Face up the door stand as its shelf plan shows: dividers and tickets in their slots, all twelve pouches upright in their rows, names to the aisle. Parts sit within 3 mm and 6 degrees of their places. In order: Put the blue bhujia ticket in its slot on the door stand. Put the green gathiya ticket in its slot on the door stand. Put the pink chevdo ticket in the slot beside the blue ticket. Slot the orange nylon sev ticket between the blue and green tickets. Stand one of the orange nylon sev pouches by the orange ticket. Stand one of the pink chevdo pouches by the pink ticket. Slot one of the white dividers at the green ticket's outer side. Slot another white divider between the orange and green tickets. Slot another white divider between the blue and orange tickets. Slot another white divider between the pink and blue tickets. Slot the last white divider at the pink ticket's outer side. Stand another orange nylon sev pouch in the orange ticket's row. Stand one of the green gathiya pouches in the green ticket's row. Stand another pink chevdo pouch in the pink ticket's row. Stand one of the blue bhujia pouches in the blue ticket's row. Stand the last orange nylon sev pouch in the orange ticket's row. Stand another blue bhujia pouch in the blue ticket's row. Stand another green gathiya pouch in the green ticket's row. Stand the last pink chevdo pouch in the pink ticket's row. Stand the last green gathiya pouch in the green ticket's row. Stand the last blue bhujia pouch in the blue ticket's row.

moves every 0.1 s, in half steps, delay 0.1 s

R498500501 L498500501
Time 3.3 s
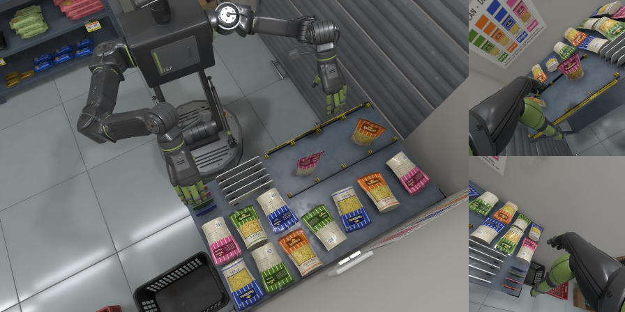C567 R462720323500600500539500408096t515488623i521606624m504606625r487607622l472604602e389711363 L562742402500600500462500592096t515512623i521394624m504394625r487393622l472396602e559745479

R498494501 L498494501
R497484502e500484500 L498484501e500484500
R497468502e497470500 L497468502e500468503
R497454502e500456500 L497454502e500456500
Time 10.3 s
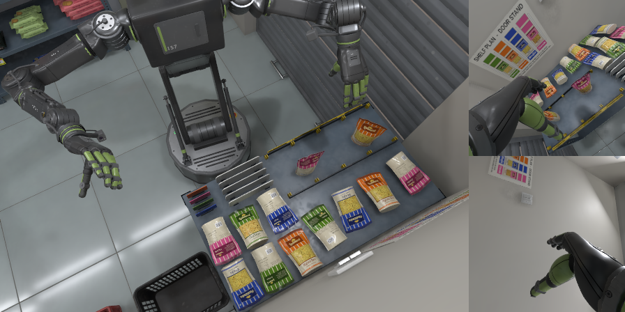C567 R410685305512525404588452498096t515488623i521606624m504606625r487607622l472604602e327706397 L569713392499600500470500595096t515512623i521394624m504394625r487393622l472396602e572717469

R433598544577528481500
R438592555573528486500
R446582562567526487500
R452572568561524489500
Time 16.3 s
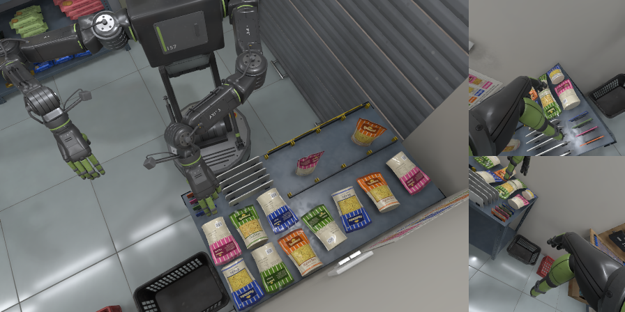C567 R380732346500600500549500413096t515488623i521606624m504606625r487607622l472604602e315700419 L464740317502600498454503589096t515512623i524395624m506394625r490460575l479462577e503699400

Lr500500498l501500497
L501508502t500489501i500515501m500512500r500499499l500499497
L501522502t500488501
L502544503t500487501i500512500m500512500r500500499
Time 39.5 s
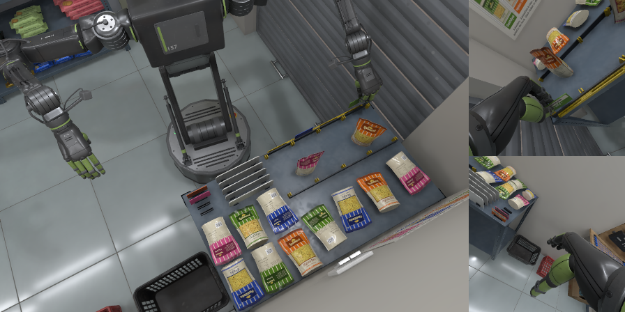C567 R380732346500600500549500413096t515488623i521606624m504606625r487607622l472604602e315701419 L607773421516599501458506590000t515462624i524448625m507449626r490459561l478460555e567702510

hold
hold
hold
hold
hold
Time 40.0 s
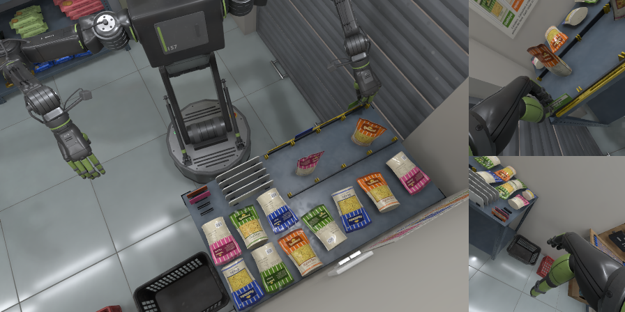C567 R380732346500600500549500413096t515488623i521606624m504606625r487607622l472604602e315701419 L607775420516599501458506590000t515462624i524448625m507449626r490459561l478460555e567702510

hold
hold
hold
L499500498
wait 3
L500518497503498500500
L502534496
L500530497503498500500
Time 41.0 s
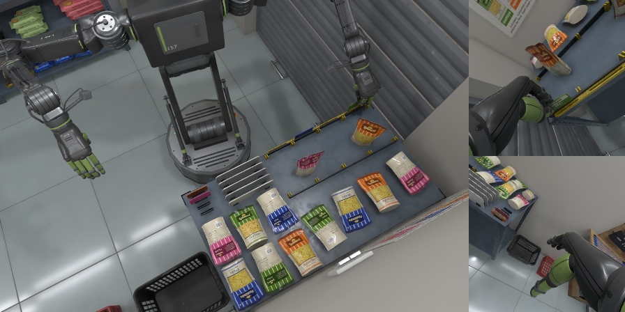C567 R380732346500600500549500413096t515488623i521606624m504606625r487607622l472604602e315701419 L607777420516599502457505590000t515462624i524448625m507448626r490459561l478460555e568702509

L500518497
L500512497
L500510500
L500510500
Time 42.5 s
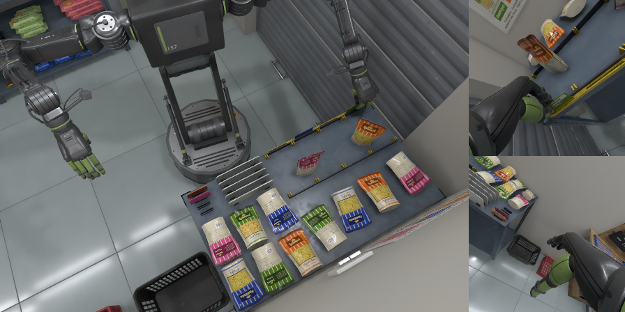C567 R380732346500600500549500413096t515488623i521606624m504606625r487607622l472604602e315701419 L607782419515599503456504590000t515462624i524448625m507448626r490459561l478460555e569703506

L498482501503500491500
L498490501505500489500
L498492501505500489500
L498492501504500488500
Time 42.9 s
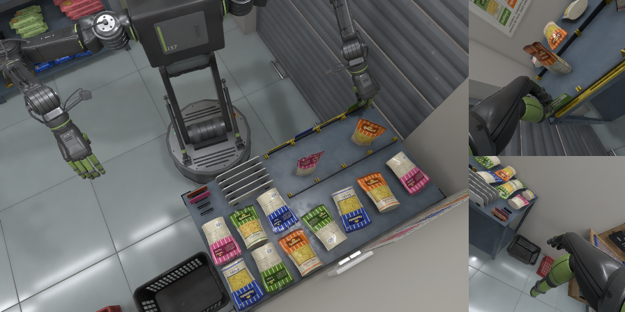C567 R380732346500600500549500413096t515488623i521606624m504606625r487607622l472604602e315701419 L607777420521598505457505590000t515462624i524448625m507448626r490459561l478460555e568702507

L497494502503500491500
L497496500503500493500
hold
hold
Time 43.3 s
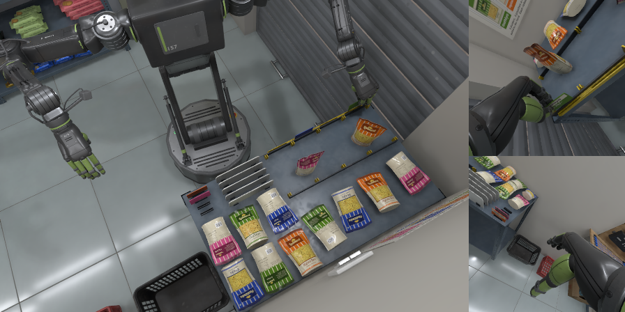C567 R380732346500600500549500413096t515488623i521606624m504606625r487607622l472604602e315701419 L607776420528596507457505590000t515462624i524448625m507448626r490459561l478460555e568702508

hold
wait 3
L501516502501500504500
L502530503500498507500
L501528502499498506500
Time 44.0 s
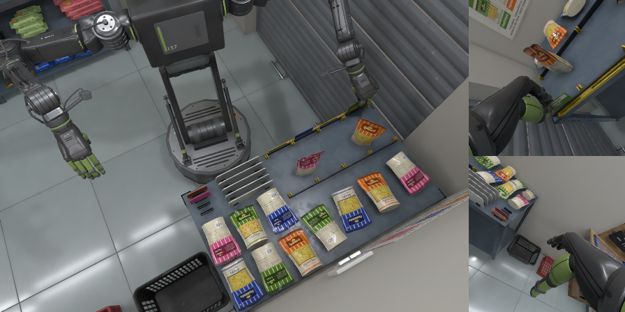C567 R380732346500600500549500413096t515488623i521606624m504606625r487607622l472604602e315701419 L607777420527596508457505590000t515462624i524448625m507448626r490459561l478460555e568703507

L500518500
L499512498
L500510497
L502510499
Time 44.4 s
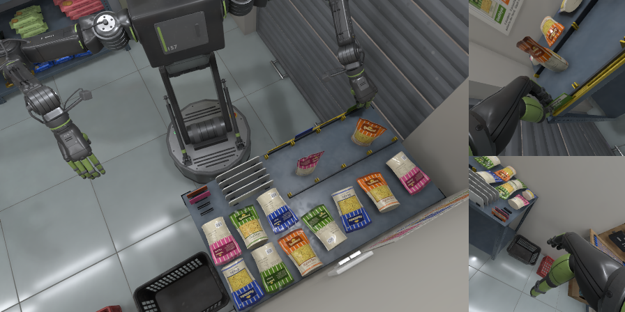C567 R380732346500600500549500413096t515488623i521606624m504606625r487607622l472604602e315701419 L607781420524597507456504590000t515462624i523448625m507448626r490459561l478460555e569703505

L501510502
hold
hold
hold
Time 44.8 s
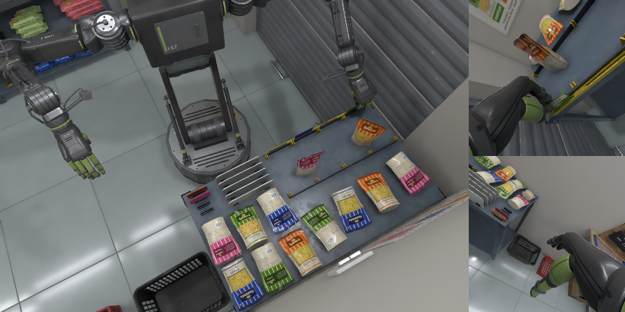C567 R380732346500600500549500413096t515488623i521606624m504606625r487607622l472604602e315701419 L608783420524597508456504590000t515462624i523448625m507448626r490459561l478460555e569703505

hold
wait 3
L496502498
L492504496498500504500
L493508497497500509500
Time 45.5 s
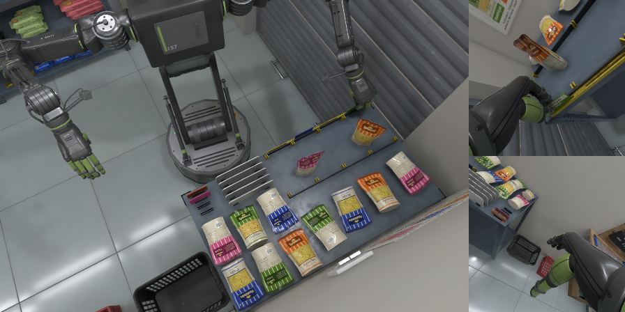C567 R380732346500600500549500413096t515488623i521606624m504606625r487607622l472604602e315701419 L607783419524597507456504590000t515462625i523448625m507448626r490459561l478460555e569703504

L498510501495500513500
L502516503493500515500
L505518504492500513500
L505512504494500509500
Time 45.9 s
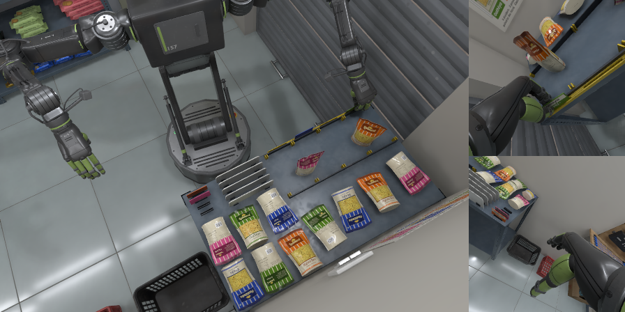C567 R380732346500600500549500413096t515488623i521606624m504606625r487607622l472604602e315701419 L607785419515599503456504590000t515462624i523449625m507449626r490459561l478460555e569703504

L504508502t500494498i500501500
hold
hold
hold
L501492502
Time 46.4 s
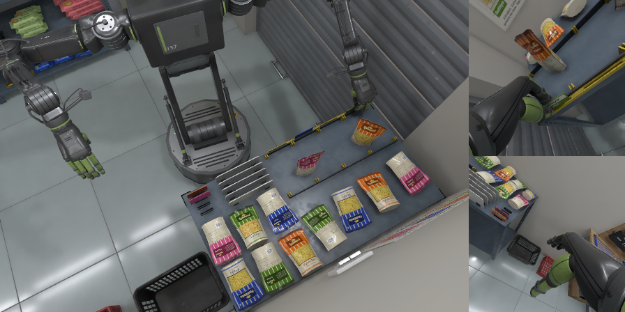C567 R380732346500600500549500413096t515488623i521606624m504606625r487607622l472604602e315701419 L607786419512599501455505589000t515463625i523450625m506449625r490459561l478460555e569703504

L501478502
L501472502500500497500
L498474501
L500484500499498496500
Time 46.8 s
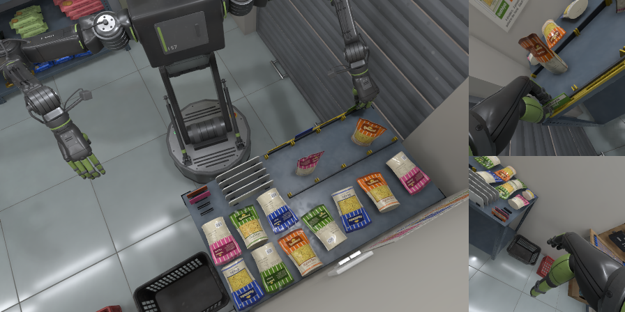C567 R380732346500600500549500413096t515488623i521606624m504606625r487607622l472604602e315701419 L607782419513599501455505589000t515463624i524449626m507449625r490459561l478460555e569703506

L501492502498496494500
L501496502500496493500
L501496502500498493500
L500496500500498493500
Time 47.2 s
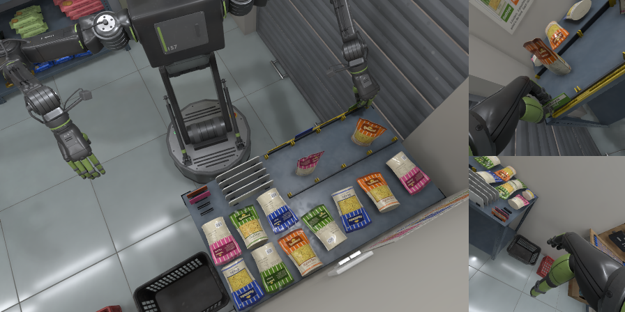C567 R380732346500600500549500413096t515488623i521606624m504606625r487607622l472604602e315701419 L608779420517599501454507588000t515462624i524449626m507449625r490459561l478460555e568702507

L498496501499498491500
L498496501499496491500
L501496502498496494500
L500496500499498496500
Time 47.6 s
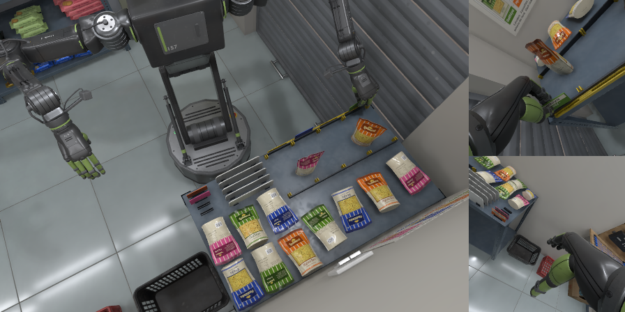C567 R380732346500600500549500413096t515488623i521606624m504606625r487607622l472604602e315701419 L608778420523597501453510587000t515462624i524449626m507449625r490459561l478460555e568702508

L500496500499498496500
L500498500499498496500
hold
hold
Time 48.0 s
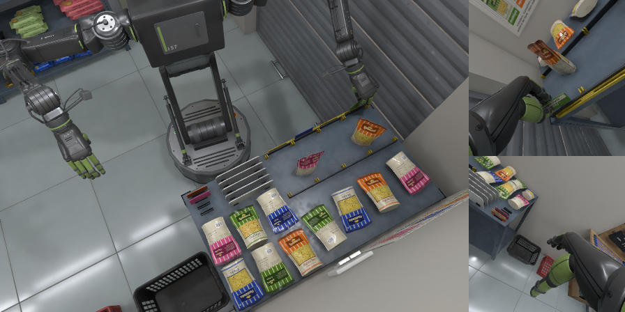C567 R380732346500600500549500413096t515488623i521606624m504606625r487607622l472604602e315701419 L608778420526597501451512587000t515462624i524449626m507449625r490459561l478460555e568702508

hold
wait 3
L496504501499508513500
L494506499496514522500
L499512498494510516500
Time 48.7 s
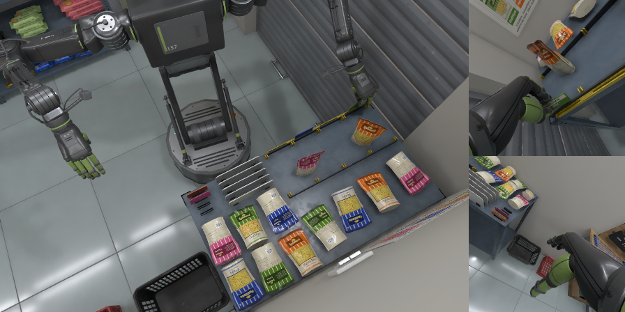C567 R380732346500600500549500413096t515488623i521606624m504606625r487607622l472604602e315701419 L607778420522597500453511588000t515462624i524449626m507449625r490459561l478460555e568702508

L500522500
L500522500
L500518500t501494499
L500512500
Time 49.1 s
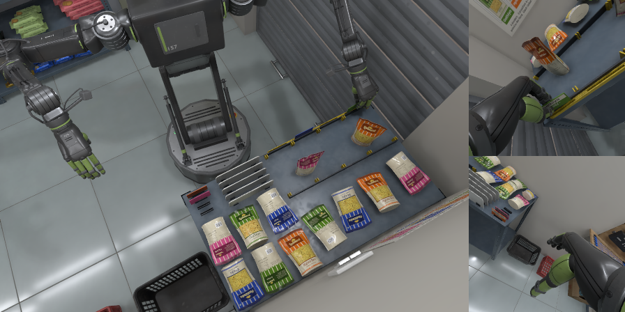C567 R380732346500600500549500413096t515488623i521606624m504606625r487607622l472604602e315701419 L607782419515599497456510589000t515462624i524449626m507449625r490459561l478460555e568702507

L502510499
L502510499
L499510498
hold
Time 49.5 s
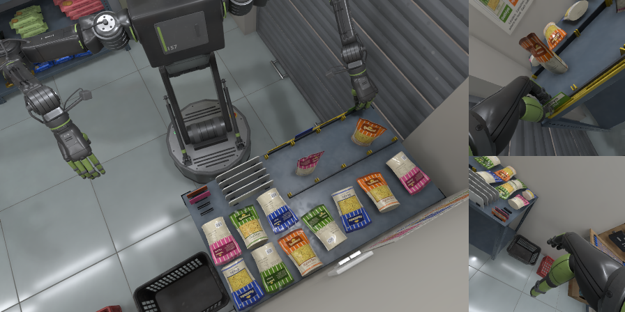C567 R380732346500600500549500413096t515488623i521606624m504606625r487607622l472604602e315701419 L607784419515599497456510589000t515462625i524448626m507448626r490459561l478460555e569703506

hold
hold
hold
hold
hold
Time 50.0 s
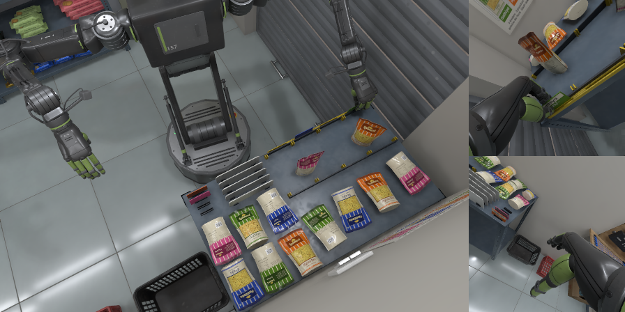C567 R380732346500600500549500413096t515488623i521606624m504606625r487607622l472604602e315701419 L607785419515599497456510589000t515462625i524448626m507449626r490459561l478460555e569703506

hold
L500488500
L498476501
L500474500500500497500
L498482501501500494500
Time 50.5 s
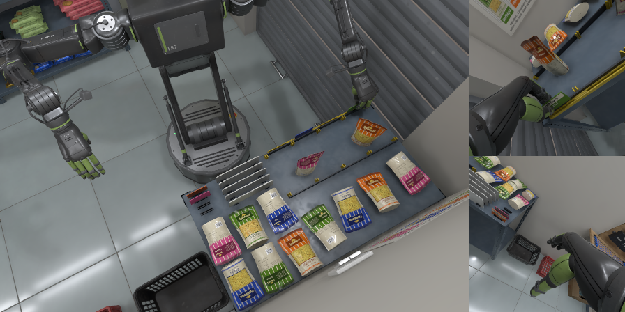C567 R380732346500600500549500413096t515488623i521606624m504606625r487607622l472604602e315701419 L607781419516599497456510589000t515462625i524448626m507448626r490459561l478460555e568702507

L498490501500500493500
L498496501500500493500
L498498501501500492500
L498496501501500492500
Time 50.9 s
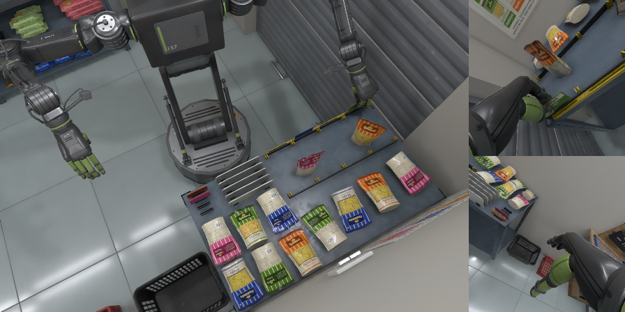C567 R380732346500600500549500413096t515488623i521606624m504606625r487607622l472604602e315701419 L607779419521598497457512589000t515462625i524448626m507448626r490459561l478460555e568702508

L498496501501500492500
L498496501501500492500
L498496501501502492500
L498496501500502493500
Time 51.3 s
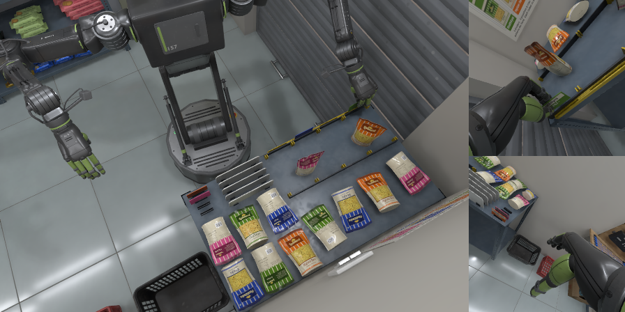C567 R380732346500600500549500413096t515488623i521606624m504606625r487607622l472604602e315701419 L607778419527596498458513590000t515462625i524448626m507448626r490459561l478460555e568702509

L497498502500500493500
L498498501500500493500
L498498501
hold
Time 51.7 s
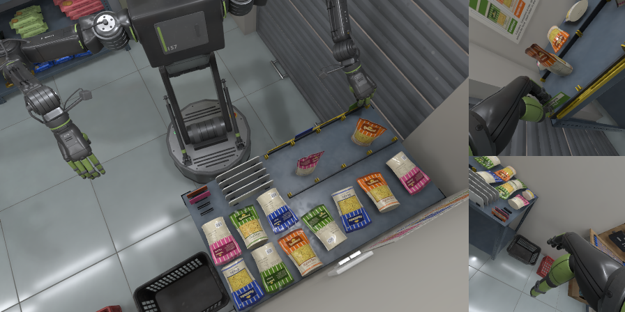C567 R380732346500600500549500413096t515488623i521606624m504606625r487607622l472604602e315701419 L607778420532595498459515590000t515462625i524448626m507448626r490459561l478460555e567702509

hold
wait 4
L498502501506500508500
L498506501510502518500
L500514500508502514500
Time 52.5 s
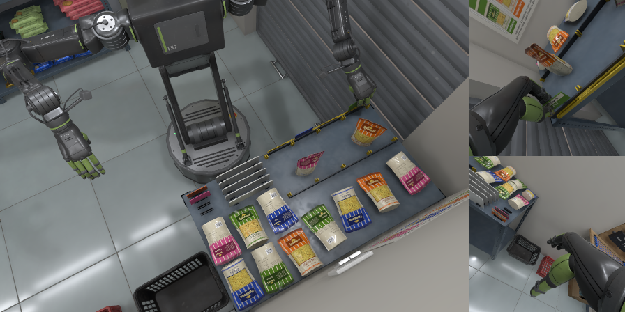C567 R380732346500600500549500413096t515488623i521606624m504606625r487607622l472604602e315701419 L607778420530595500459513590000t515462625i524448626m507448626r490459561l478460555e567701509

L500522500
L498524501
L499518498
L500512497
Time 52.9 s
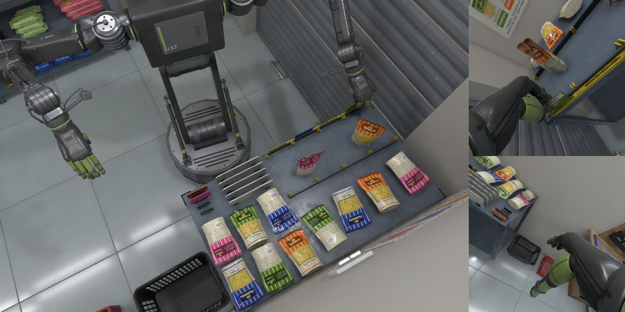C567 R380732346500600500549500413096t515488623i521606624m504606625r487607622l472604602e315701419 L606782420524597503459507591000t515462625i524448626m507448626r490459561l478460555e568702507

L502510499
L502510499
L500510500
hold
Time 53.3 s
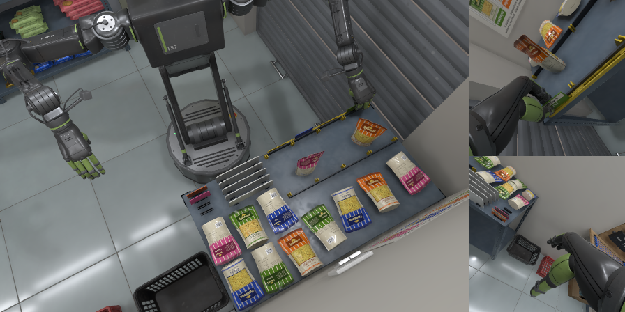C567 R380732346500600500549500413096t515488623i521606624m504606625r487607622l472604602e315701419 L607784420524597503459507591000t515462625i524448626m507448626r490459561l478460555e569703505

hold
hold
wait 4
L494502499
L491504497498500504500
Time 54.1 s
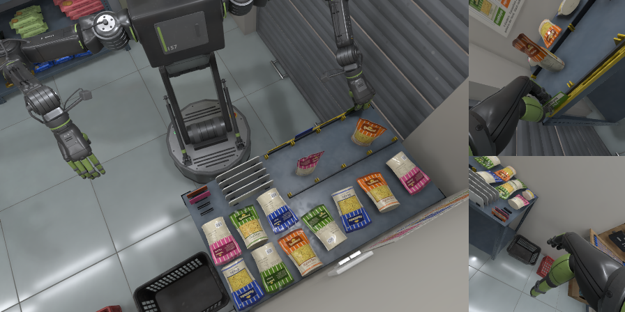C567 R380732346500600500549500413096t515488623i521606624m504606625r487607622l472604602e315701419 L607785420524597503459507591000t515462625i524448626m507448626r490459561l478460555e569703505

L493508497496500508500
L500510500494500512500
L502516503493502515500
L503520505493500515500
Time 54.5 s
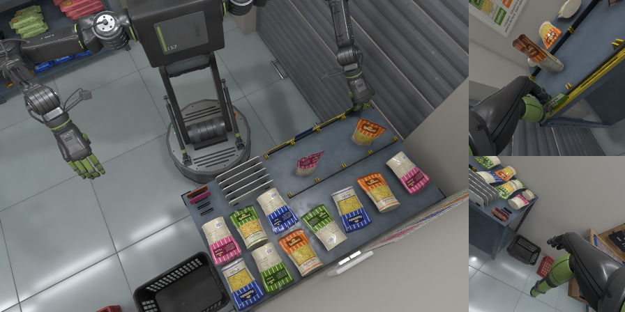C567 R380732346500600500549500413096t515488623i521606624m504606625r487607622l472604602e315701419 L606786419519598500458508591000t515462625i524449626m507449626r490459561l478460555e569703505

L502522503497500509500
hold
L501520504t501494498i500502500m500502500
hold
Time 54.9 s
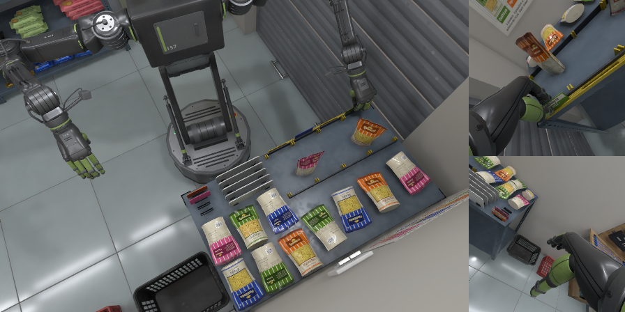C567 R380732346500600500549500413096t515488623i521606624m504606625r487607622l472604602e315701419 L606786419513599495458510590000t515463625i523450625m506450625r490459561l478460555e569703505

hold
Lt500496499i500500499m500501500
Lt500499500i500499500m500499500
Lt500501500i501494501m500497500
